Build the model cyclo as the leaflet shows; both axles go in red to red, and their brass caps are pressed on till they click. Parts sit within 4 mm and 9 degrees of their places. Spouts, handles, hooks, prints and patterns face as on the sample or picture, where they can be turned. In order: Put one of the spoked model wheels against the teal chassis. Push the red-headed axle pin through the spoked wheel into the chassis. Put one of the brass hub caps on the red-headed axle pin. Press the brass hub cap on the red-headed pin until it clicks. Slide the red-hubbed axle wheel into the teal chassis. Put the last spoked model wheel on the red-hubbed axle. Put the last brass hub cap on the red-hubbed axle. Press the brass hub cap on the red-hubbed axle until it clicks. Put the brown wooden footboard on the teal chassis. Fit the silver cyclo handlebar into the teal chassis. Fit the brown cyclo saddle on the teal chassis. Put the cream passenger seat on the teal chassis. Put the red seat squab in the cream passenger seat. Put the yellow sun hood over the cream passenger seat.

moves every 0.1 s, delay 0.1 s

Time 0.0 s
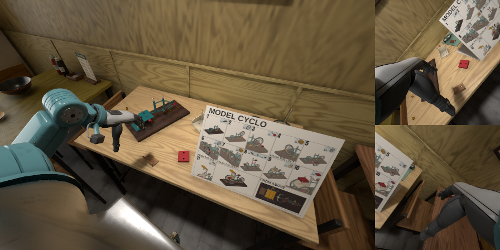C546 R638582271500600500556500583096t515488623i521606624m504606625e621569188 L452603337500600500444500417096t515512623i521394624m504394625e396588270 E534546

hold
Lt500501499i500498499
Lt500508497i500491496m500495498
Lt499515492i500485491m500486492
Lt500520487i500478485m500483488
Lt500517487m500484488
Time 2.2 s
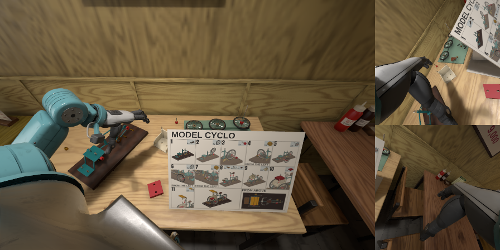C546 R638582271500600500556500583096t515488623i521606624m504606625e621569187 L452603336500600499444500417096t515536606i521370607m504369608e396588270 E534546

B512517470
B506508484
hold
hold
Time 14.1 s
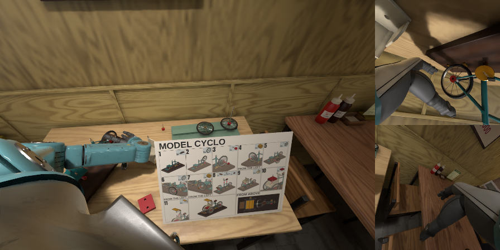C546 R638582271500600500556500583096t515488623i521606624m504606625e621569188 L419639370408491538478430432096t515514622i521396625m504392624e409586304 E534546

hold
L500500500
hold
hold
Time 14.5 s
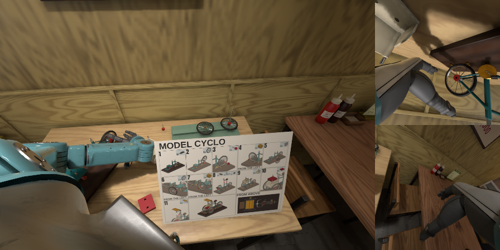C546 R638582271500600500556500583096t515488623i521606624m504606625e621569188 L421638369408491538479430432096t515514622i521396625m504392624e410586304 E534546

hold
hold
hold
hold
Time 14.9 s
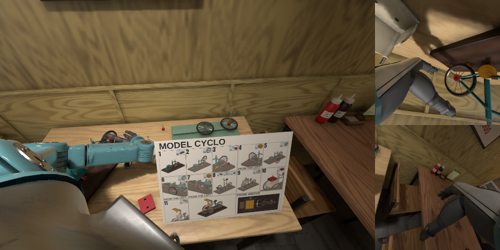C546 R638582271500600500556500583096t515488623i521606624m504606625e621569188 L421638370408491538479430432096t515514622i521396625m504392624e410586304 E534546

hold
hold
hold
hold
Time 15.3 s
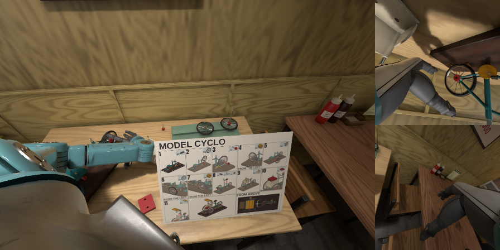C546 R638582271500600500556500583096t515488623i521606624m504606625e621569188 L421638370408491538479430432096t515514622i521396625m504392624e410586304 E534546

hold
hold
hold
hold
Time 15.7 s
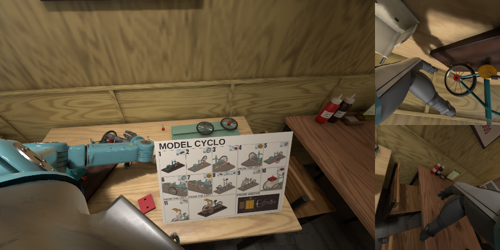C546 R638582271500600500556500583096t515488623i521606624m504606625e621569188 L421638370408491538479430432096t515514622i521396625m504392624e410586304 E534546

hold
hold
hold
hold
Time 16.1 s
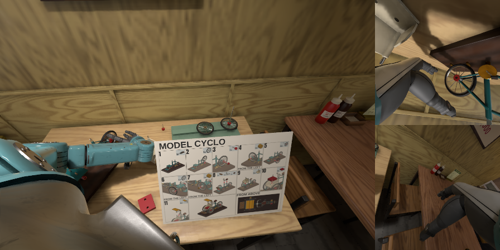C546 R638582271500600500556500583096t515488623i521606624m504606625e621569188 L421638370408491538479430432096t515514622i521396625m504392624e410586304 E534546

hold
hold
hold
hold
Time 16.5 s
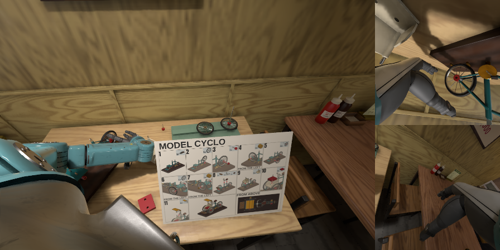C546 R638582271500600500556500583096t515488623i521606624m504606625e621569188 L421638370408491538479430432096t515514622i521396625m504392624e410586304 E534546

hold
hold
hold
hold
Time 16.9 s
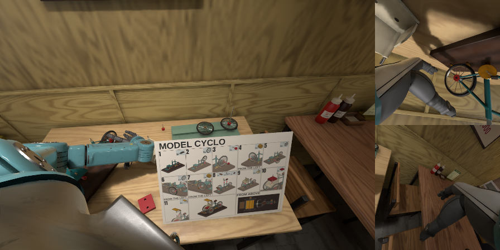C546 R638582271500600500556500583096t515488623i521606624m504606625e621569188 L421638370408491538479430432096t515514622i521396625m504392624e410586304 E534546

hold
hold
hold
hold
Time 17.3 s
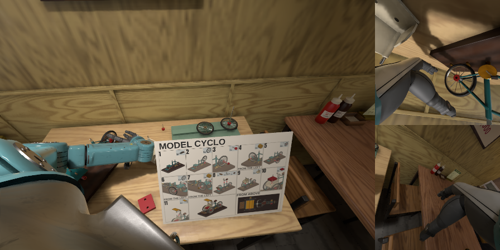C546 R638582271500600500556500583096t515488623i521606624m504606625e621569188 L421638370408491538479430432096t515514622i521395625m504392624e410586304 E534546

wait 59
Li499498499m500513500
Lt500499500i496499499m500539492
Lt500498501i495500500m501557470
Li495499499m502549455
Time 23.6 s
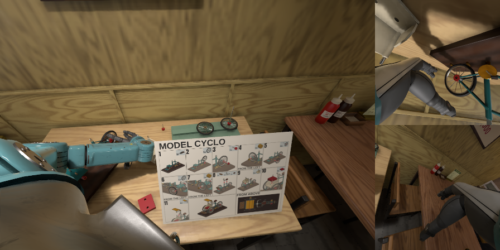C546 R638582271500600500556500583096t515488623i521606624m504606625e621569188 L421638370408491538479430432091t515513622i519396625m504418621e410586304 E534546

hold
hold
Lm501502493
Lm501501495
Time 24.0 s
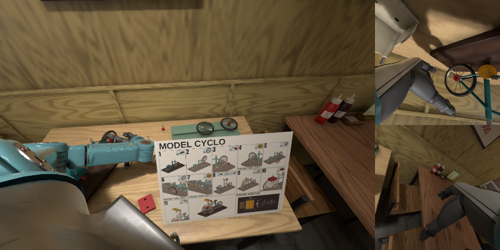C546 R638582271500600500556500583096t515488623i521606624m504606625e621569188 L421638370408491538479430432072t515512623i515394624m506456579e410586304 E534546

hold
hold
hold
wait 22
L503496501501500497500t500499500i500504501
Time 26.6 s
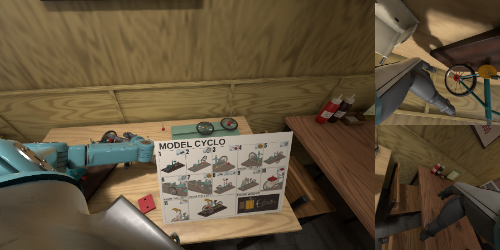C546 R638582271500600500556500583096t515488623i521606624m504606625e621569188 L421638370408491538479430432071t515512623i515394623m507457575e410586304 E534546

L506492502502500494500t500494501i500513502
L510488505502499490500t500489501i500518501
L513485507503499486500t500485501i500515501
L517484510504499484500t500487500i500512500
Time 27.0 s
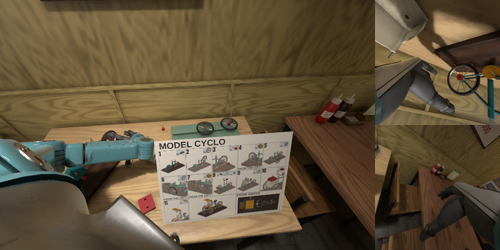C546 R638582271500600500556500583096t515488623i521606624m504606625e621569188 L424635370407498538473433430060t516506624i515406625m507457575e409585305 E534546

L520486512505498483500t500488500i500513500
L523488515505498483500t500487500i500512500
L525491516504499483500t500487500i500512500
L526496518504499482500t500489500i500505500
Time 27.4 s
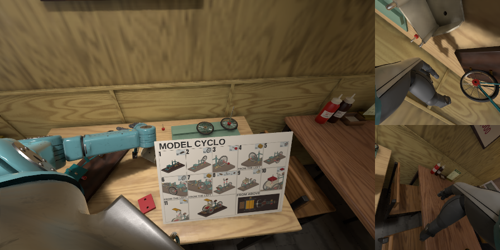C546 R638582271500600500556500583096t515488623i521606624m504606625e621569188 L432630375408518536460447425036t516491624i515423625m507457575e409583306 E534546

L527499519504499482500t500491500i500504500
L528503519504499483500t499500500i500504500m500500499
L528507519504500483500t500494499i501511498m500500497e515507505
L529512519505500482500t500498500i500501500m499500500
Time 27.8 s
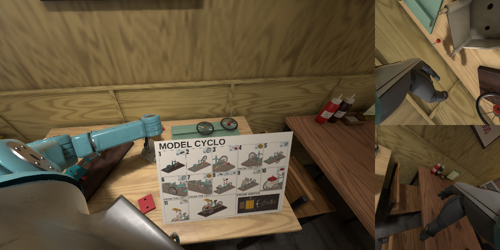C546 R638582271500600500556500583096t515488623i521606624m504606625e621569188 L444630383415539536450463422021t515479624i515429625m507457575e415586308 E534546

L529516519504500482500t500494499i500503499m499500500
L530521519504500483500t500499500i499495501m500500501
L530524519504500483500
L528527517504500483500
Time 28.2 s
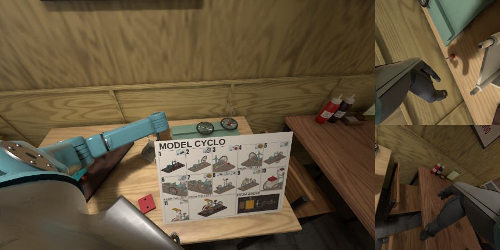C546 R638582271500600500556500583096t515488623i521606624m504606625e621569188 L457637392427557538443481420015t515476624i516433625m506457574e423591309 E534546

L524527514503500485500
L518523510502501489500
L511516507502501493500
L505508503501500496500
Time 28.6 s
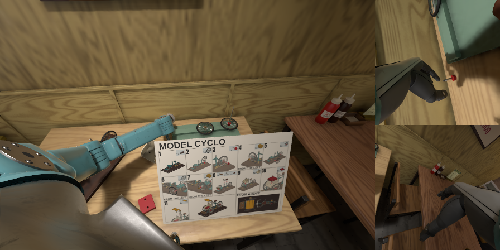C546 R638582271500600500556500583096t515488623i521606624m504606625e621569188 L468648398440569541441497419017t515476624i515430625m507457574e433595309 E534546

hold
L500500500
hold
L499501500
L499508500
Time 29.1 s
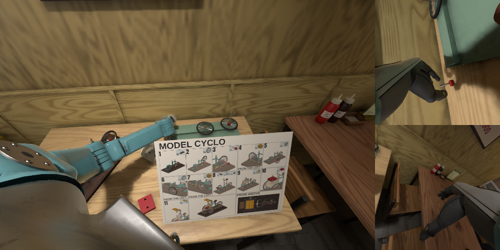C546 R638582271500600500556500583096t515488623i521606624m504606625e621569188 L469651399443571541441500419017t515476624i515430625m507457574e434596309 E534546

L499516500
L499519500501501500500
L500517501
L500511500500500500500
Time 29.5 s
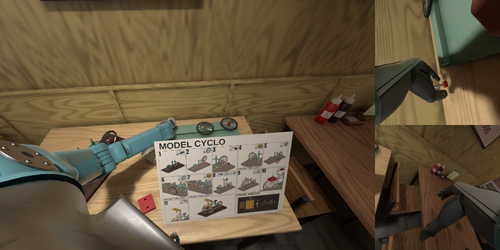C546 R638582271500600500556500583096t515488623i521606624m504606625e621569188 L469657399443570542440500420017t515476624i515430625m507457574e436597308 E534546

L500504500
hold
Lt500498501i500503500
Lt500496501i500505500
Lt501495500
Lt501494500i500506500
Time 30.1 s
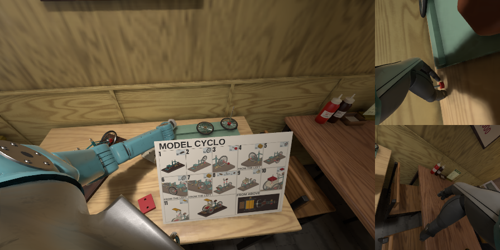C546 R638582271500600500556500583096t515488623i521606624m504606625e621569188 L469659399443571542441500420016t514476625i515432626m507457574e438598308 E534546

Lt501494500i501506500
Lt501495500i501507500
Lt501494500i501508500
Lt501494499i501508499
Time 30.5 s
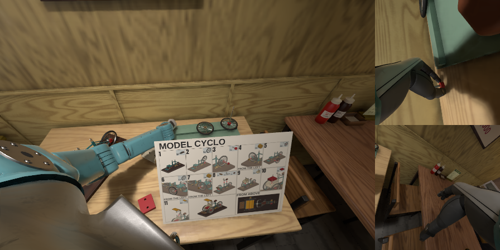C546 R638582271500600500556500583096t515488623i521606624m504606625e621569188 L469658399443570542441500420008t514470625i515437626m507457574e437598308 E534546

Lt501499500i501506499
Lt501493498i502510497
Lt502487495i503516494m500500497
Lt502482493i504520492
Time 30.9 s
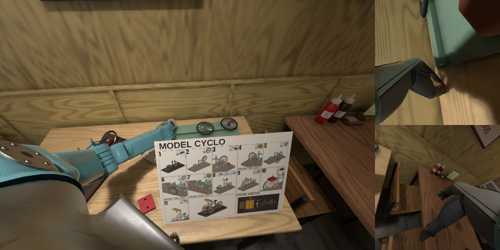C546 R638582271500600500556500583096t515488623i521606624m504606625e621569188 L469658399443570542441501420005t515468625i515439627m507457574e437598308 E534546

L499501499m500500497
L499494499m500500497
L500487499t502483495m500500497
L500481501t502485496i501516494m500500497
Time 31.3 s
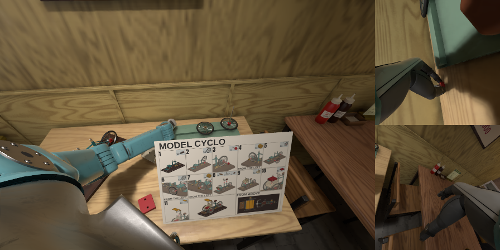C546 R638582271500600500556500583096t515488623i521606624m504606625e621569188 L469658399443571542441500419003t515467624i518441626m507457570e437598308 E534546

L500482500t502491498i500511497m500500497
L500489500t502491498i500509497m500500497
Li500509497m500500497
Lm500500497
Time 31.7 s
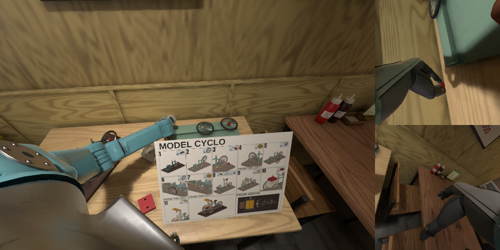C546 R638582271500600500556500583096t515488623i521606624m504606625e621569188 L469651399443571542441500420004t515468624i517440626m507457566e434596308 E534546

Lm500499498
hold
Ri499500500m500493500
Ri497500500m500467494
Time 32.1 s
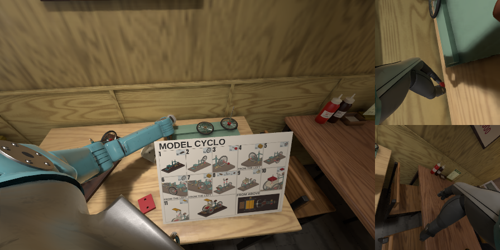C546 R638582271500600500556500583096t515488623i521606624m504606625e621569188 L469651399443571542441500419004t515468625i516441626m507456564e434596309 E534546

Ri495500500m501444473
Ri495500500m502448456
Rm502471460
Rm501491477
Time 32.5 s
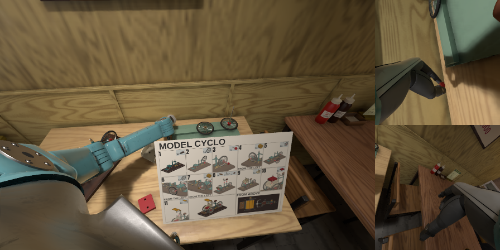C546 R638582271500600500556500583076t515488623i517605624m505552601e621569188 L469651399443571542441500419005t515468625i516441626m507456564e434596309 E534546

Rm500497491
Rm500499494
hold
hold
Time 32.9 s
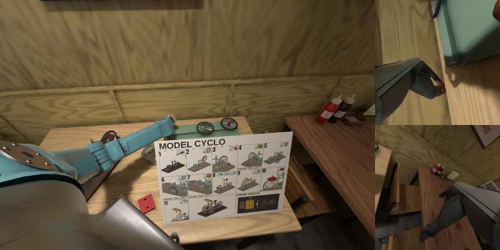C546 R638582271500600500556500583072t515488623i515605624m506543577e621569188 L469651399443571542441500419005t515468625i516441626m507456564e434596309 E534546

hold
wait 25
R499502498501502502500t500502501i500494502 L505493495498501498500
R497505495503505504500t500507502i500487502 L512486490496501496500
R495509491504508507500t500512501i500484501 L520477484493502493500e491494504
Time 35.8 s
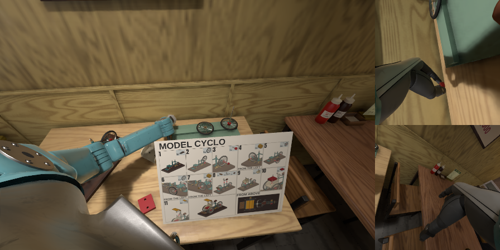C546 R637582271499600500557500582071t515488623i515604624m506543574e621569187 L470650398444572542440500420005t515468625i516441626m507456564e433596308 E534546

R494512488505510510500t500512501i500488500 L526470479490502491500
R493514486506511512500t500510500i500491499 L529465476488503490500t500489497m500499499
R492515486507512512500i500489500 L531464475487503489500t501487496i502512496
R492515486507513512500i500488500 L532464475487503488500t501486496i502513496
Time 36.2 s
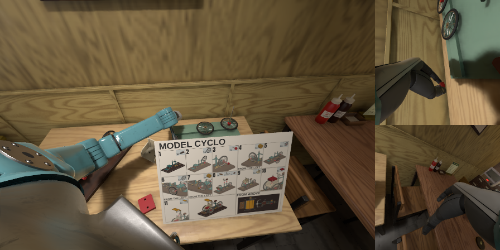C546 R634587267486599509568503574050t515501626i515587625m506543574e618571179 L480639390455583533438497422005t515468625i516440626m507455563e430594310 E534546

R491515486507512513500t500502498i500488500 L532463475487503488500t502484495i503515495
R491515486507512513500t500507499i500493500 L532464474487503489500t502483494i503517494
R491516486507512512500t500510500i500495500 L532463475487503489500t502481493i503519493
R492516486507513512500t500511500i500496500 L533464475487503489500t502482494
